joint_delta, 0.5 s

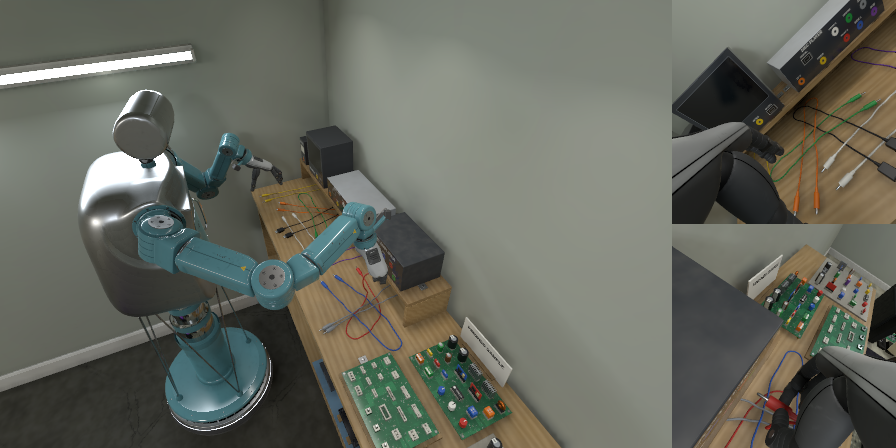R joints 78 47 -61 77 59 -100 120, 588 -373 975, 19 40 -90, -5 -91 -42, 0, tips 17 35 106, 19 54 109, 7 44 63. L joints 28 29 -10 141 27 -115 32, 415 240 986, 0 0 -100, -100 0 0, 96, tips 15 12 123, 21 -106 124, 4 -106 125. Torso joints 306. Base. Camera 219 -1002 1743, 29 73 -62, 92 -40 -4

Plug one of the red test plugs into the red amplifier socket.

R492499507500480546499500t503519488i505480485m500500500
